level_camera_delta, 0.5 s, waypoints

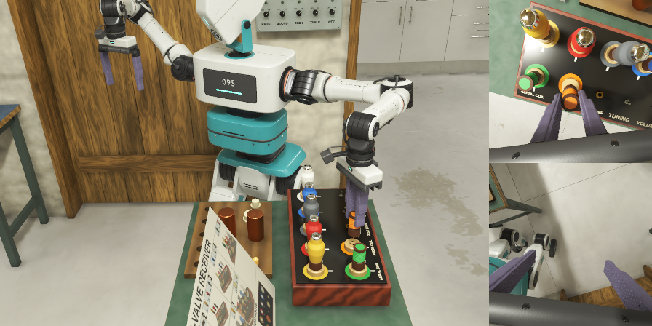R -443 578 1598, 0 100 0, -87 0 49, 128. L 249 750 1008, 0 100 0, -37 0 93, 30. Base. Camera 1724, -2 50 87, 100 5 0

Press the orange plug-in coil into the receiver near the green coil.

R500500500 L500515500500482500490 B500500500
